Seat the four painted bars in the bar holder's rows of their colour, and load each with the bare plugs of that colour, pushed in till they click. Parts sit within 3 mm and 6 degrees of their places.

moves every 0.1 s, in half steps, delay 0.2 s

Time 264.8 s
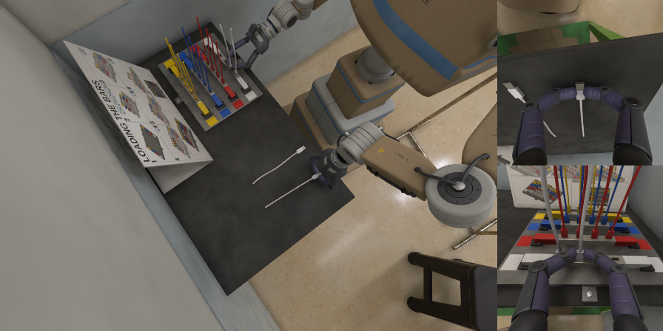C576 R480701396424540449444499583008t500487645i500512646e580667464 L550710299481597489550500414008t500512630i500488630e584609268

R515482519t500486501i500514500 L502426505500502500500
R535468527496498498500t500484500 L496420512506508501500
R553456528491492495500t500491500i500508500 L486418518514516503500e525444482
R548456498479484489500t500499500 L477434526522524505500
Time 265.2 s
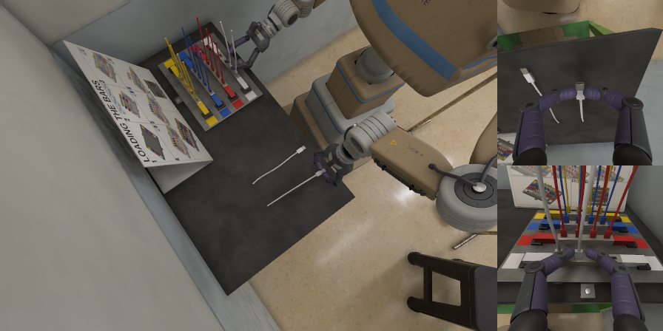C576 R481700398424540449444499583020t500481645i500518646e581667466 L550699299480597489550500413008t500512630i500488630e584602266

R537460467468474483500 L469446533529530506500
R528462451461468480500 L463454537532534508500
R525464448460468477500 L463458537531534509500
R528466447460468477500 L463460537531534509500
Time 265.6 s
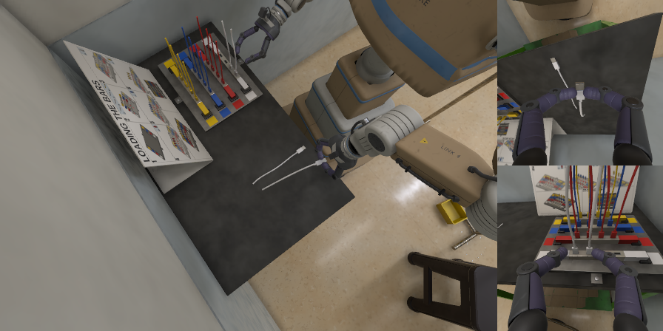C576 R491691397433538436436514576036t500473646i500526646e583664476 L546685305477597506535514408008t500512630i500488630e591594261

R529468449460468477500 L464460535533534510500
R528466447458466476500 L463460537534534509500
R526466446460466477500 L463460537534534509500
R526466446460466477500 L463462537533534510500t500491494i500515491e480504508
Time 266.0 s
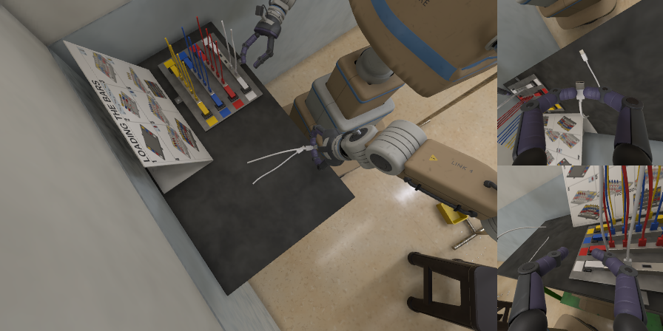C576 R497683384458524413426547548036t500474646i500526646e569664481 L537676314476590537507540409007t500513630i500488630e596594259

R528466447460466477500 L465462538533534510500t500490493i500516489e472502515
R529466445460468477500 L465462538531534509500t500491494i500515491
R527468444460468477500 L464462540531534509500t500492495i500513492
R527466444460468477500 L465462538531532509500t500493495i500511493
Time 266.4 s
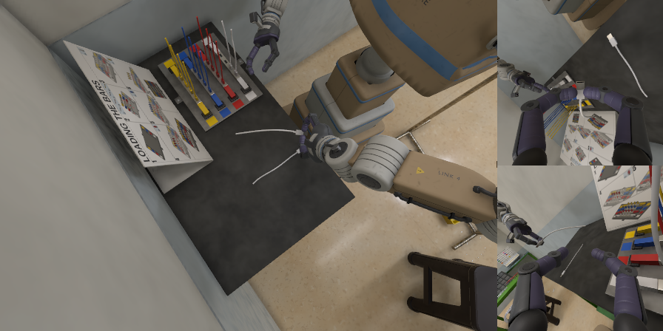C576 R503677374479505402427566519036t500474646i500526646e561664476 L530669321482579559486557419007t500513630i500489630e592594261

R529466445462468478500 L465464538530532507500t500495497i500508496
R530466443463470481500 L466468539529530506500
R525466443465472482500 L472474542526526507500
R522466441474478484500 L483488541517518507500
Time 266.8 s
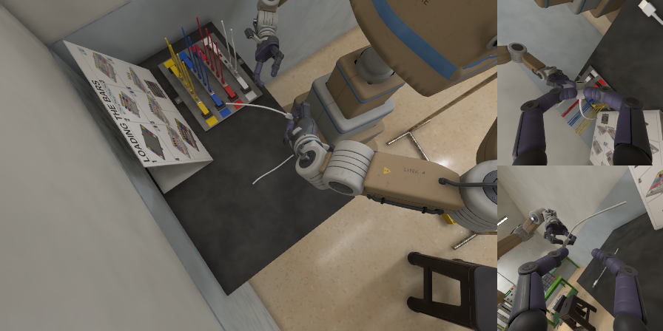C576 R509670362500478402439578483036t500474646i500526646e550665465 L522661329495563578465572440008t500513630i500489630e582596267

R520466440483486489500 L494502537510510503500
R516472452491492495500 L500506530
R509482471 L504504518502500501500
R505490487 L503502508
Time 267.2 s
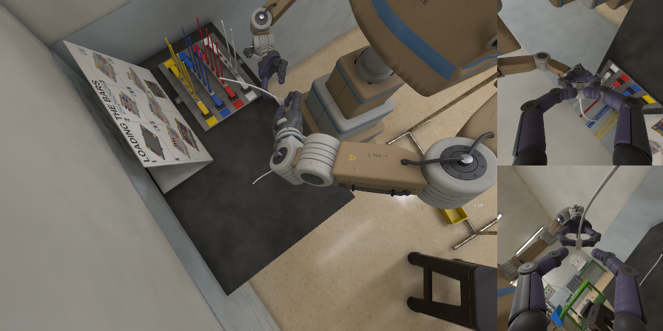C576 R514662348512457410454578457036t500474646i500526646e540663447 L518659338505551586454577456008t500513630i500489630e572599276

L503500504
hold
hold
R502494496504498500500t500504500i500496500
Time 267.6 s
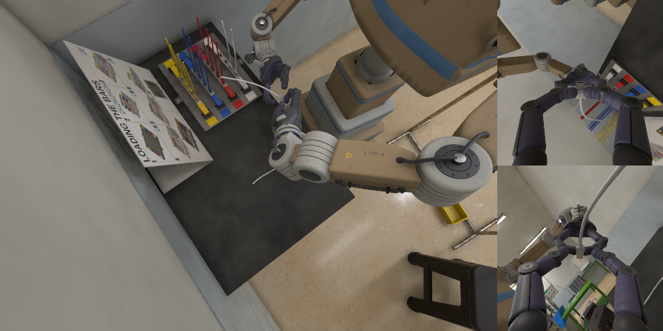C576 R514660345512457411454577456036t500474646i500526646e540663446 L518659340505551586454577457008t500513630i500489630e572600276

R500490491510496503500
R500488491510496503500t500504500i500496500
R499490493508498502500t500504500i500496500
Rt500504500i500496500
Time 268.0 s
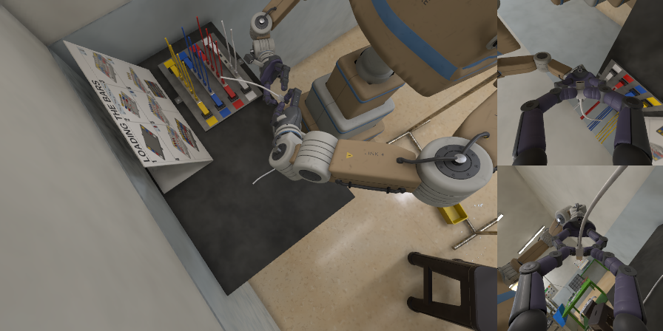C576 R514660344514460409454579458031t500476646i500524646e540663446 L518659340504551586454577456008t500513630i500489630e572600276

R503496499t500504500i500496500
Rt500504500i500496500
Rt500504500i500496500
Rt500504500i500496500
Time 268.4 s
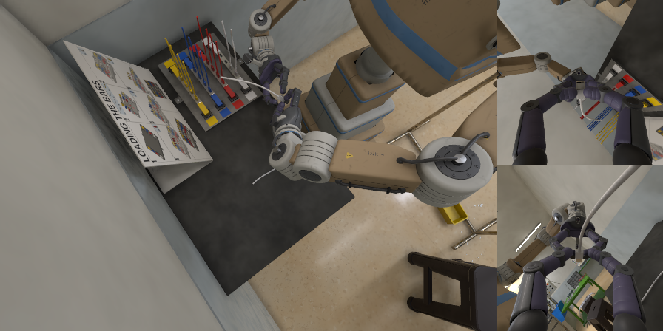C576 R514659343515463408454580461021t500481646i500519646e540663446 L518659340504551586454577456008t500513630i500489630e572600276

Rt500504500i500496500
Rt500499500i500496500
Rt500499500i500496500
Ri500495500
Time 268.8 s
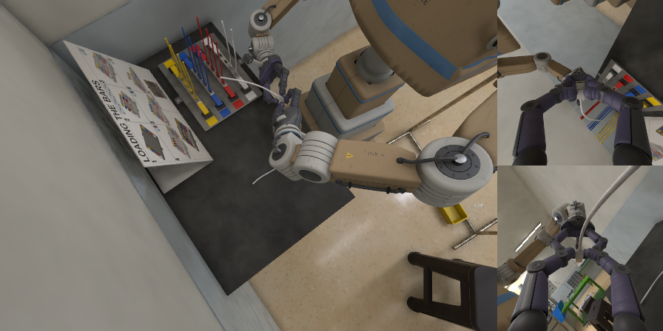C576 R514659343515463408454580461013t500485646i500515646e540663446 L518659340504551586454577456008t500513630i500489630e572600276

Ri500495500
Rt500506498i500492497
Rt500516493i500479489
Rt500525487i500467478
Rt500525487i500465477
